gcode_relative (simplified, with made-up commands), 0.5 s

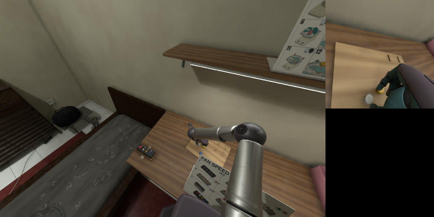R 571 173 55, 0 0 -100, 70 -72 0, 17, tips 15 25 124, 15 70 126, 6 44 74, -10 40 66, -21 39 60. Base. Camera 13 198 897, 62 38 -69, 52 -85 0

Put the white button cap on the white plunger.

G91 G1 X2.7 Y3.2 Z-23.0 A0.0 B0.0 C0.0 S17.2
